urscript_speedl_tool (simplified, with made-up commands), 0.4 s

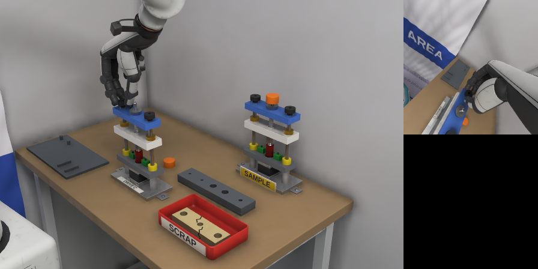R -196 434 1141, -1 100 -2, -70 1 71, 14, tips 20 49 175, 34 85 178, 8 83 176, -14 58 85, -30 57 77. Base. Camera 651, 0 42 91, 100 1 0

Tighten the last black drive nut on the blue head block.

speedl(in_tool([0.006, -0.001, -0.001, 0.00, 0.00, 1.56]), a=5)
rq_move(254)
set_thumb([0.000, 0.000, 0.000])
set_index([0.000, 0.000, 0.000])
set_middle([0.000, 0.000, 0.000])
set_ring([-0.001, 0.001, -0.006])
set_little([-0.001, 0.002, -0.005])
set_base([0.000, 0.000, 0.000])
